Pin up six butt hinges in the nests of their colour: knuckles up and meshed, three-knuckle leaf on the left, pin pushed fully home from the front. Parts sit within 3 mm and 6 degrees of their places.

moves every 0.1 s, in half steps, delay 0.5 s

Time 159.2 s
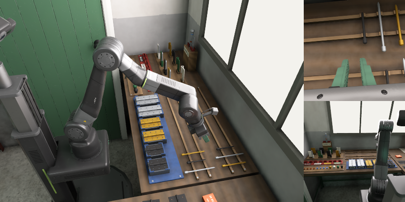C540 R558706426544590508520500402021e457604441

B451488500
B452488501
B460490501
B473493500
B488497500
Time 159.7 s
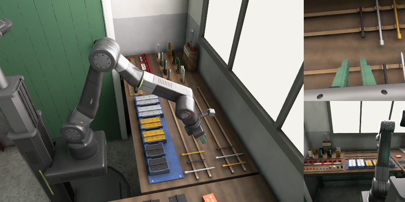C540 R553706424543590508520499402021e450603438

hold
hold
hold
hold
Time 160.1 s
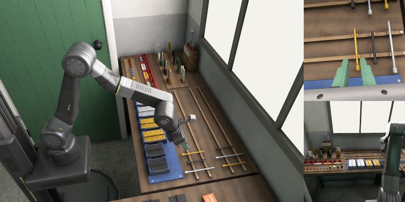C540 R533705414544590508520500402021e431603429

hold
R496508500
R496520500
R496524500
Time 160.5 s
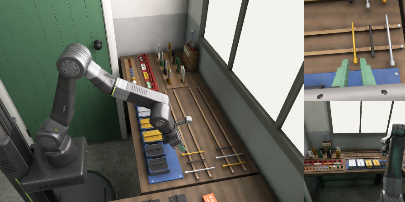C540 R531706413543590508520500402021e429604428

R498520500
R498512500
hold
hold
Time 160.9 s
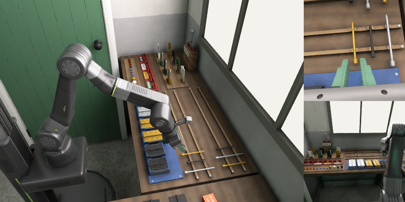C540 R530706413544590508520500402021e429604428

hold
hold
R498498500
hold
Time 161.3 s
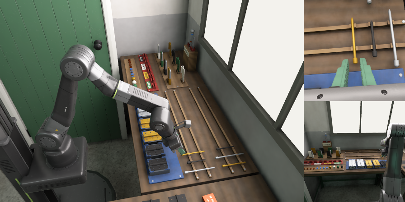C540 R530711413543590508520500402021e431605428

R500498500
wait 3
R498508500
R498520500502500500500
R498530500
R498534500
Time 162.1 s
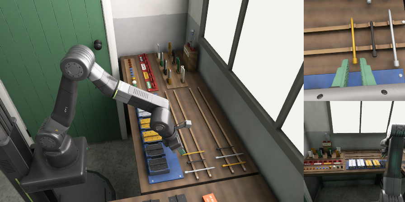C540 R530711413543590508520500402021e431605428

R498528500
R498516500
R498504500
hold
hold
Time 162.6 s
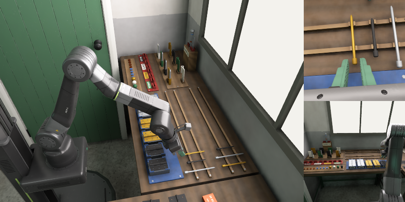C540 R530715413543590509520500402021e434606427

R498500500500500500479
hold
hold
hold
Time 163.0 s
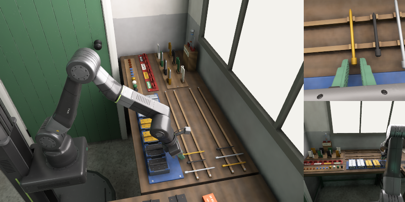C540 R530720413543590509520500402021e436608427

hold
hold
R498488502
R498474502
R490454503
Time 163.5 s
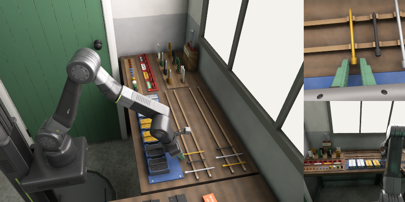C540 R530720413543590509520501402011e436608427

R474434505
R443438512
R404466522
R378488528
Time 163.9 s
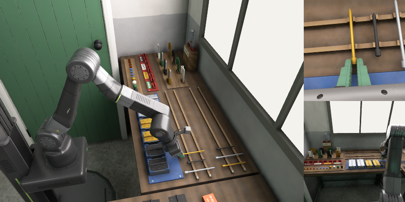C540 R530719413543590509520501402009e436607427

R370498531500500500500
R370500531
R372500529
R372500529
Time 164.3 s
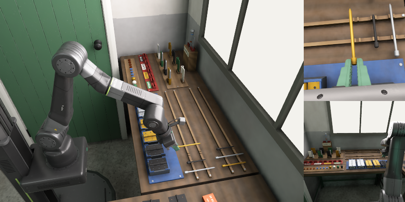C540 R521707415544590509520500402009e425602428

R372500531
R380500528
R396500525
R421504518
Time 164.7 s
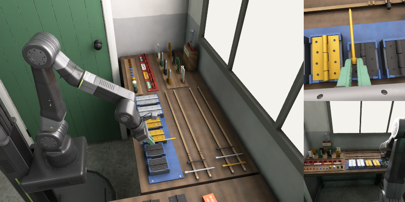C540 R493706422544589509520500402009e402594431

R453508511
R479510506
hold
hold
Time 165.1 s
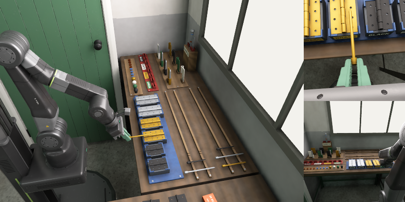C540 R466706428544589509520500402009e375592430

hold
R500500500
hold
hold
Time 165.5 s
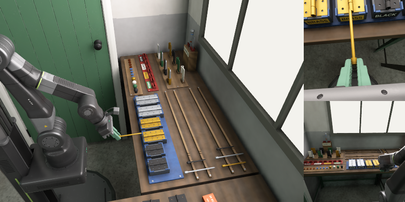C540 R457708430544589509520500402009e363593427

R502500500
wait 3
R500512500
R500522500
R502526502
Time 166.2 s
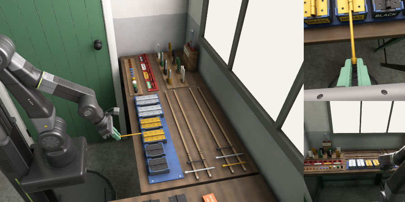C540 R457708430544590509520500402009e363593427

R504524502
R504514500
R500504500
hold
hold
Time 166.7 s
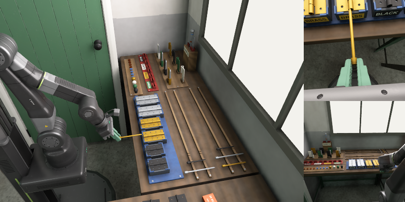C540 R457711430544590509520500402009e366593427

R502500500
R506500501
R510500501500502500500
R510500501
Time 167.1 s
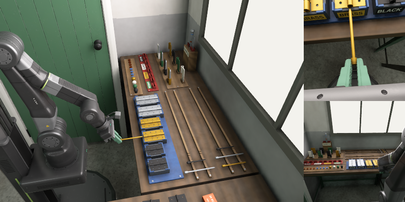C540 R458714430544590509520500402009e371592428

R510500503
R512500503
R512498503
hold
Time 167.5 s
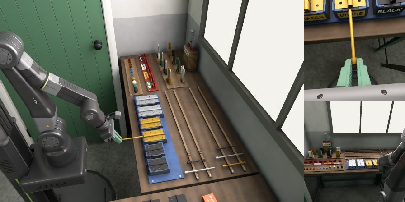C540 R458714430544589509520500402009e371592429

hold
hold
R516500502
R535500507
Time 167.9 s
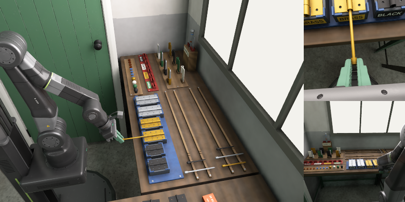C540 R460714430544590509519500402009e374592429

R551500511
R560498512
R560498512
R553498511
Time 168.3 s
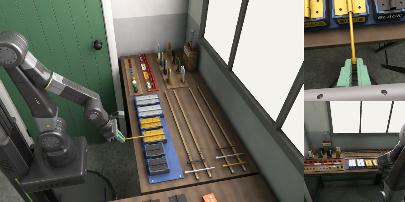C540 R461714431544589509519500402009e375592429

R545498508
R535500507
R525500506
R517500504
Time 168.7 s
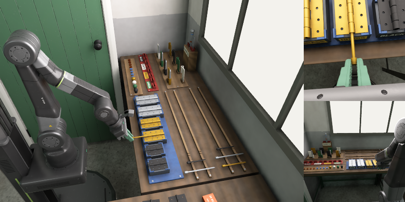C540 R473714433543590509519500402009e385592431

R508500501
hold
R506500501
hold
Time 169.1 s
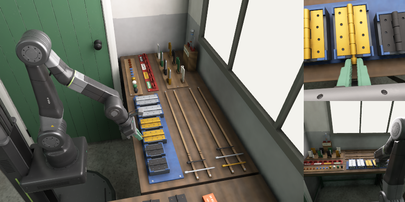C540 R482714435544590509519500402009e394593433

R500500500500500500500
hold
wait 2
R500500500
hold
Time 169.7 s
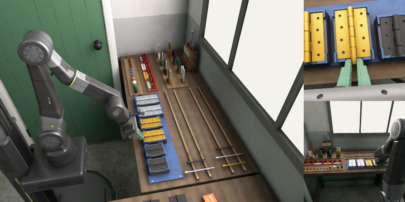C540 R483714435543590509519500402009e396593434

hold
hold
R500500500500500500510
R500500500500500500506
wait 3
R500490502
R502476502502500498500
R519460490
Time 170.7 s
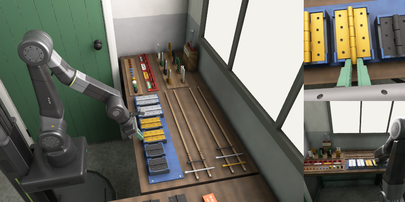C540 R483714435543590509519500402009e396593434

R544448473
R570470455
R594490440
R608500433
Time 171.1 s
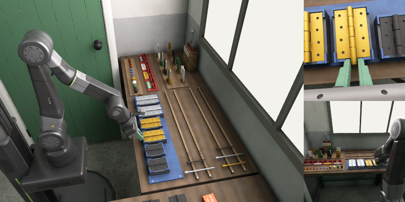C540 R483714435542590508519500402013e395593434

R610500433498500500500
R610500433
R608500433
R598504438
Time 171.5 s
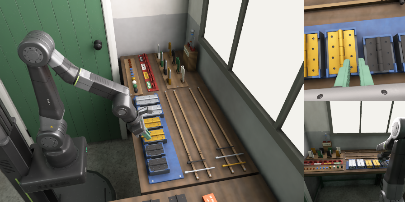C540 R495706428544589509519501402015e397593432

R581510448
R555518466
R525524485
R506518497
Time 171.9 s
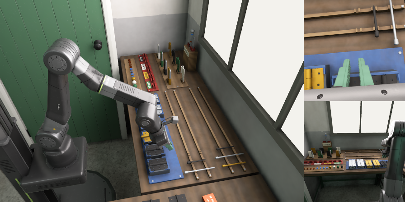C540 R520706413543590509519501402015e419599428

R498508500
hold
hold
hold
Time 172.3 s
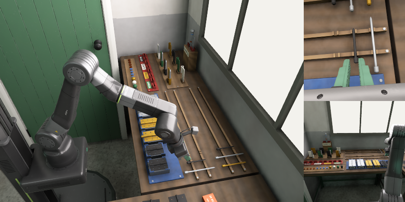C540 R536710403543590509519501402015e435607423

hold
R496496502
hold
R496496502
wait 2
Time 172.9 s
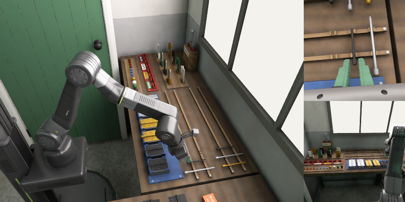C540 R536712402543590509519500402015e437608423

R498500500500500500506
R498508500
R498518500
R498530500
R496534500
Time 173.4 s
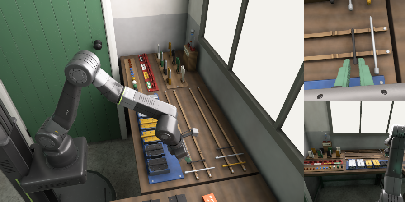C540 R536711403543590509519500402015e436608423

R498528500
R498518500
R498508500
hold
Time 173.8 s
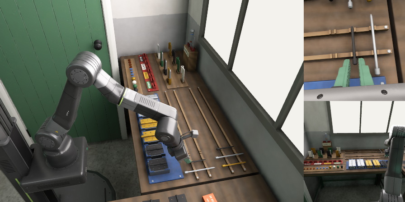C540 R536714403543590509519500402021e437609423

hold
R498496500500500498479
hold
hold
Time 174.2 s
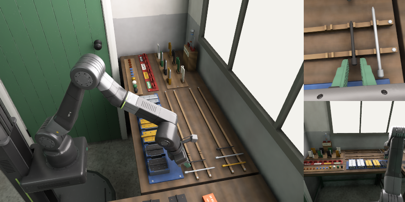C540 R536720403543590509519500402021e440611422

hold
hold
hold
hold
R498484500
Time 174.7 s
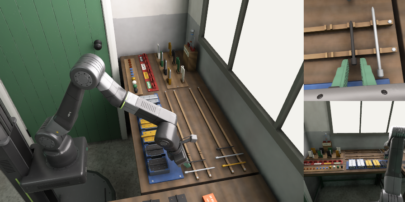C540 R536720402544589509519500402021e440611422

R496468500
R486446499
R470434497
R433448489
R398474482
